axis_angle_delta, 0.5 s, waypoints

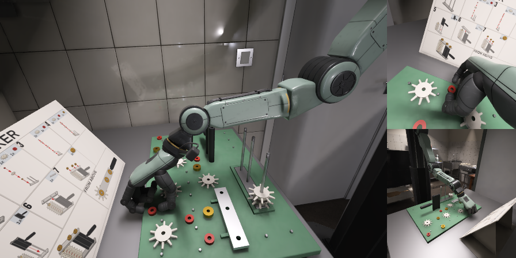R 754 164 21, -2 29 -96, 100 8 0, 18, tips 22 30 128, 23 82 130, 8 52 89, -13 49 80. Base. Camera 631 481 422, 2 -89 -46, -100 0 -4

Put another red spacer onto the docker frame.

position: -0.1 0.0 -0.7; rotation: -0.57 0.60 -0.57 0.2; gripper: 1.4; thumb: 0.0 0.2 0.0; index: 0.1 -0.4 -0.1; middle: 0.0 0.0 -0.1; ring: 0.0 0.0 -0.2
base: 0.0 0.0 0.0
